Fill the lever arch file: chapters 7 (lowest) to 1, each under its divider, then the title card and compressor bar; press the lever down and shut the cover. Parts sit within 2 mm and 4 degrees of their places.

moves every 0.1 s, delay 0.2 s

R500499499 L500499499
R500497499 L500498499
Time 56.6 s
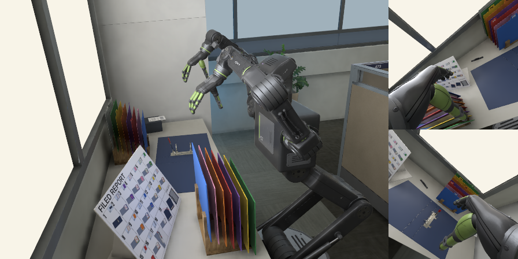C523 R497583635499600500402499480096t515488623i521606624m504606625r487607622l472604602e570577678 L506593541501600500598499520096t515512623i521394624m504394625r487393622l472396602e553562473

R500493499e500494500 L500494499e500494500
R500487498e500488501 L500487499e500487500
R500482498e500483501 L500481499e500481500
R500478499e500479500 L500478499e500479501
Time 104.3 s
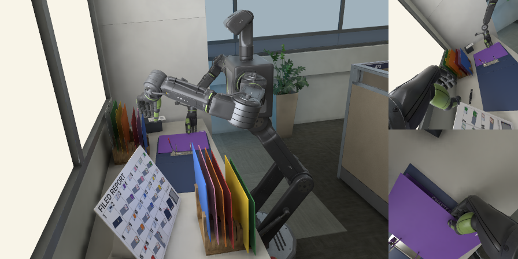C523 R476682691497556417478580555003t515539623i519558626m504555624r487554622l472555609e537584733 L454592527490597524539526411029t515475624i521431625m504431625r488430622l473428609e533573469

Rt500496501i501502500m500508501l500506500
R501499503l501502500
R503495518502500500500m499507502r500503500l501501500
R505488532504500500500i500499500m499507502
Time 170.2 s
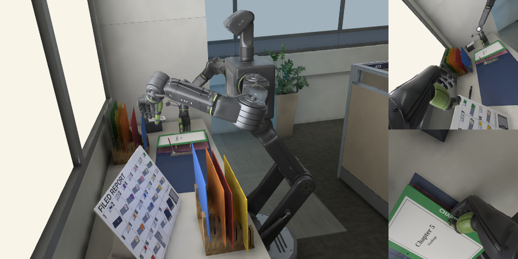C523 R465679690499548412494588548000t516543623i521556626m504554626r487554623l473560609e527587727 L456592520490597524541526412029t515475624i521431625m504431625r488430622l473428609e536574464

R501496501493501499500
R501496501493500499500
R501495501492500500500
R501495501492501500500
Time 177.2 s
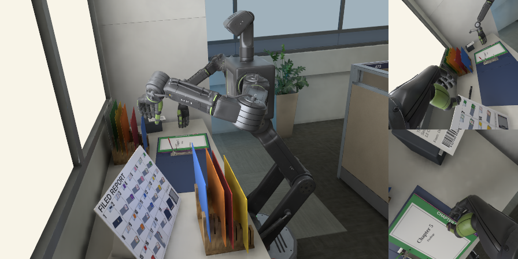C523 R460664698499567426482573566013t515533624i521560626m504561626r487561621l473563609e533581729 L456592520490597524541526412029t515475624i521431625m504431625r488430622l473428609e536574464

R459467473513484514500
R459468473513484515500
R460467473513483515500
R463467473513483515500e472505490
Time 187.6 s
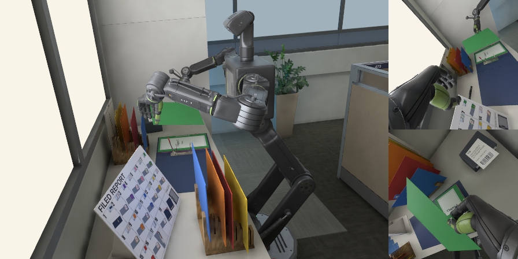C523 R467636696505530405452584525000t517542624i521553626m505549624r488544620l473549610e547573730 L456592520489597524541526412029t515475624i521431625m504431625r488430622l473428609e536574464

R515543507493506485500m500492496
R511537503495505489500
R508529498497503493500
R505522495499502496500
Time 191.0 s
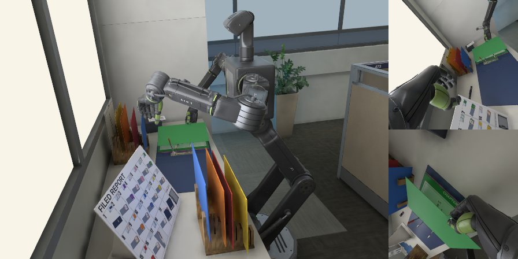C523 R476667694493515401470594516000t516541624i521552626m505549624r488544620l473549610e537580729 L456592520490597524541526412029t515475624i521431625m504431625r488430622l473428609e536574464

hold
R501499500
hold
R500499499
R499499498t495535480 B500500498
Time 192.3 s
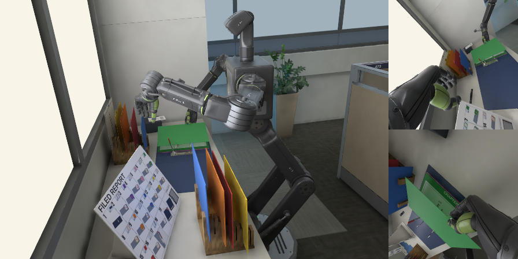C523 R475667694493514401470594516000t516541624i521552626m505549624r488544620l473549610e541584730 L451592528491597524534526410029t515475624i521431625m504431625r488430622l473428609e527574466

R485499486500495500500 B500500478
R485498486500495500500e483504497 B500500478
R486498486500496500500 B500500479
R487499488500497500500 B500500480
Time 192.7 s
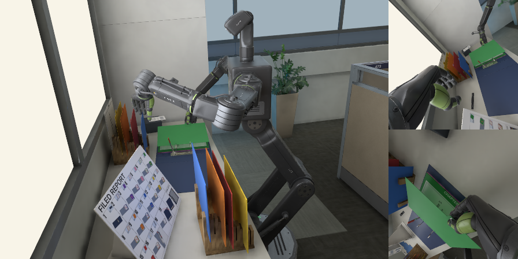C523 R475667694494515401470594516000t516541624i521552626m505549624r488544620l473549610e543587730 L447592534493597525529526408029t515475624i521431625m504431625r488430622l473428609e519574468

R489500489500497500500 B500500482
R491498490500497501500 B500500485
R493498491500497500500 B500500488
R494499494500498500500 B500500490
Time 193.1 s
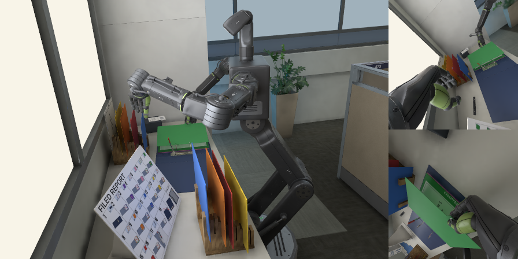C523 R475667694493515401469594516000t516541624i521552626m505549624r488544620l473549610e545588730 L444592540494597525524526406029t515475624i521431625m504431625r488430622l473428609e512574471

R496499496 B500500494
hold
hold
hold
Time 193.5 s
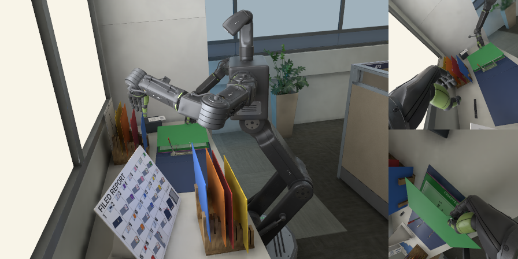C523 R475667693493515401470594516000t516541624i521552626m505549624r488544620l473549610e546589730 L443592543495597525522526406029t515475624i521431625m504431625r488430622l473428609e510574472

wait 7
R502501501498500500500
R502502502497501499500
R502502501
R501501500498500499500
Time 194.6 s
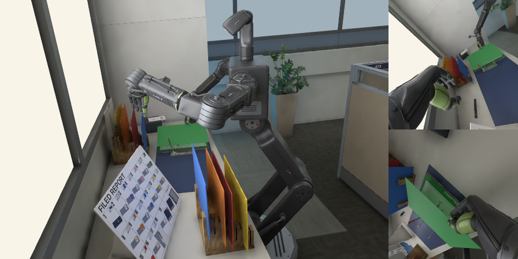C523 R476667694493513401470594515000t516541624i521552626m505549624r488544620l473549610e545590730 L443592543495597525522526406029t515475624i521431625m504431625r488430622l473428609e510574472

R501504501t495535480m500493496
R501507501
R501509501
R500509501501501501500
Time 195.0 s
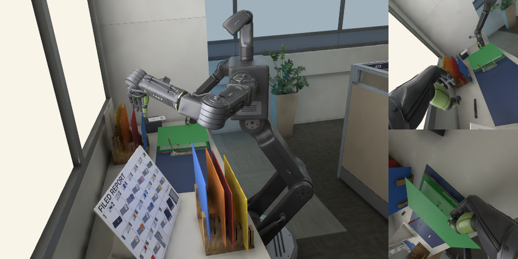C523 R476670694493511401471595513000t516541624i521552626m505549624r488544620l473549610e544592729 L443592543495597525522526406029t515475624i521431625m504431625r488430622l473428609e510574472

R500509500504501500500
R501510500508500500500
R501510499514500499500
R501509499518500499500
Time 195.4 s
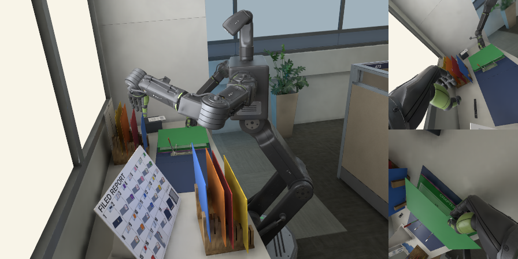C523 R475674695492515401472594517000t516541624i521552626m505549624r488545620l473549610e543593729 L443592543495597525522526406029t515475624i521431625m504431625r488430622l473428609e510574472

R500506499520500499500r501495497
R501504499521500499500
R500502499518500500500
R500502499514500500500
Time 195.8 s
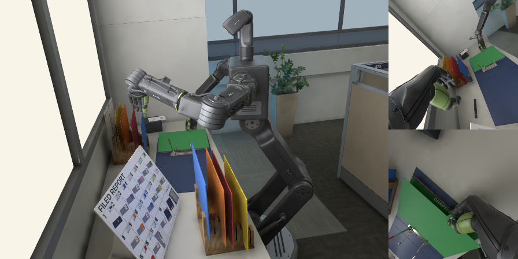C523 R476679695493540409474587541000t516541624i521552626m505549624r488546621l473549610e545588730 L443592543495597525522526406029t515475624i521431625m504431625r488430622l473428609e510574472

R501501499509500499500
Rr502492496
R501500500502500500500
hold
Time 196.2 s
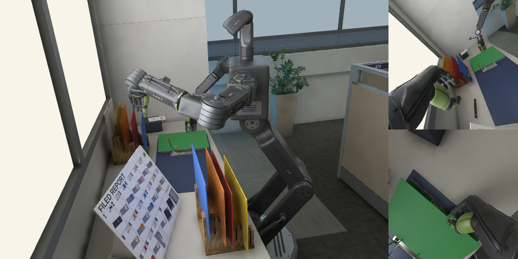C523 R475680694493555417475580554000t516541624i521553626m505549625r488546621l473549610e545586730 L443592543495597525522526406029t515475624i521431625m504431625r488430622l473428609e510574472

hold
R502501500
Rt496527487i498480491m500494497r501494497
Rt498509497i500493498m500498499r500498499
R502500500t500499500i500501500m500501500r500501500l500501500
Rt499497500i499502500m500503500r500503500l500504500
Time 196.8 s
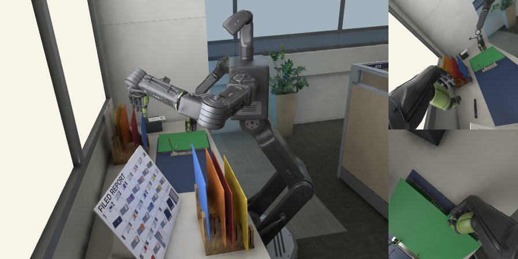C523 R476680695493555417475580555000t517540624i522555627m505550625r488546621l473549610e545586730 L443592543495597525522526406029t515475624i521431625m504431625r488430622l473428609e510574472

Rt499496500i499503499m500505500r500505500l500505500
Rt498493500i499508499m500510500r501510500l499511500
Rt498493500i500506499m499508501r500508500l500508500
Rt499497500i500503499m499505500r500509500
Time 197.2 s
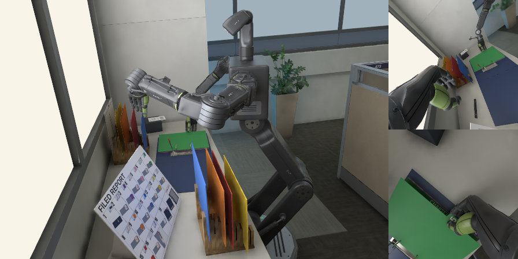C523 R476680694493556417475579555010t516534624i521561626m505557625r488554621l473557610e545586730 L443592543495597525522526406029t515475624i521431625m504431625r488430622l473428609e510574472

R501498503i500498500l500504500
R503493518503501500500t500502500
R506486532505501500500
R504476524506499501500
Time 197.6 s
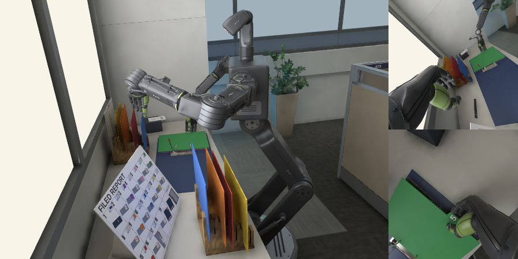C523 R476679698492557418475578557013t515532624i521561626m504560625r488561621l473562610e546586730 L443592543495597525522526406029t515475624i521431625m504431625r488430622l473428609e510574472

R499469505506497502500
R492462488507494504500
R487458478509491505500
R480457468511488508500
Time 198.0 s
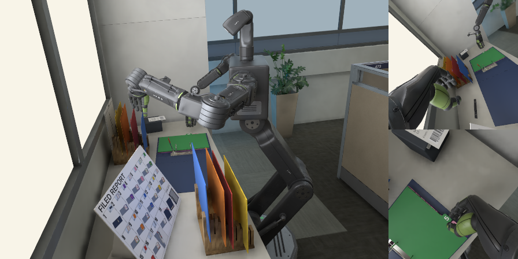C523 R475665701494566425468570564012t515533624i521560626m504560625r488561621l473562610e553582731 L443591543494597525522526406029t515475624i521431625m504431625r488430622l473428609e510574472

R476459460513485510500
R473462455513483512500
R472463453513483512500
R472465451513482512500
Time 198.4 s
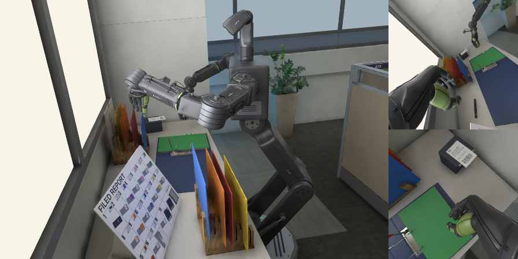C523 R466650687499577437448553567012t515533624i521560626m504560625r488561621l473562610e547580731 L443592543495597525522526406029t515475624i521431625m504431625r488430622l473428609e510574472

R472469451513482512500
R471472449512481512500e451494484
R471473448512481512500e449491480
R471474448512481512500e450489475
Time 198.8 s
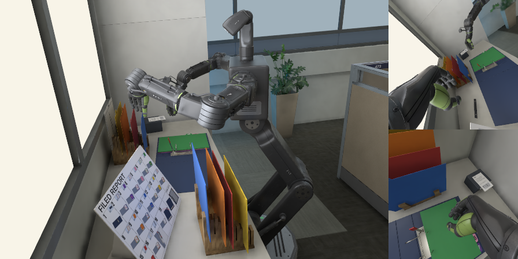C523 R451636664499590456421526555012t515533624i521560626m504560625r488561621l473562610e529579726 L443592543495597525522526406029t515475624i521431625m504431625r488430622l473428609e510573472

R471474449512481512500e452490471
R471474449512480512500e456488469
R472474449512480512500e458487464
R472476449512481512500e461487461
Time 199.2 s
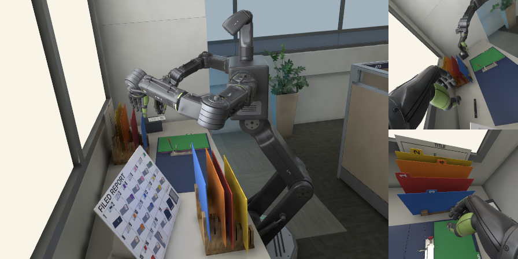C523 R437625642494596473405503532012t515533624i521560626m504560625r488561621l473562610e508573715 L443592542495597525522526406029t515475624i521431625m504431625r488430622l473428609e510573471

R472474449512481512500e465486459
R472475450512482513500e470486459
R473476452511483513500e475487460
R477479458510485512500e480489463
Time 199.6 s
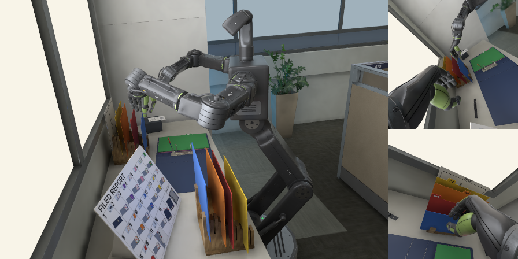C523 R426616623484598486401485507012t515533624i521560626m504560625r488561621l473562610e492567697 L443592542495597525522526406029t515475624i521431625m504431625r488430622l473428609e510574471

R481483467509489510500
R486488478506493508500
R491493487503496506500
R497496495
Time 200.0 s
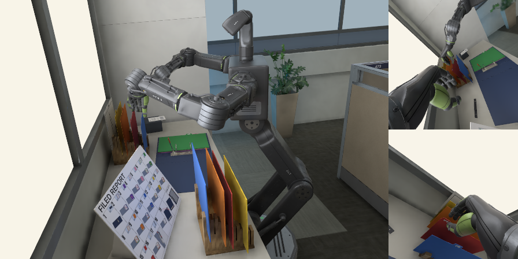C523 R415608608471596497405471486012t515533624i521560626m504560625r488561621l473562610e485563684 L443592542495597525522526406029t515475624i521431625m504431625r488430622l473428609e510573471

R501499499500500501500
R501499501
hold
hold
